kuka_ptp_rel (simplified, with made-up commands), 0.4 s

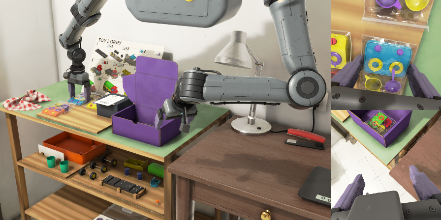R joints -17 28 -111 116 73 -27 -19, -20 30 165, 43 48 -76, 74 -67 0, 94. L joints 24 52 -19 18 -59 -19 22, 304 701 35, 0 0 -100, 10 100 0, 90. Torso joints 592. Base. Camera -1147 -568 718, 81 45 -37, 48 -88 0

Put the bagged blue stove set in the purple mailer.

L: PTP_REL {A1 -0.28, A2 0.07, A3 0.03, A4 0.47, A5 0.03, A6 -0.05, A7 0.29}
L: GRIP(86.0)
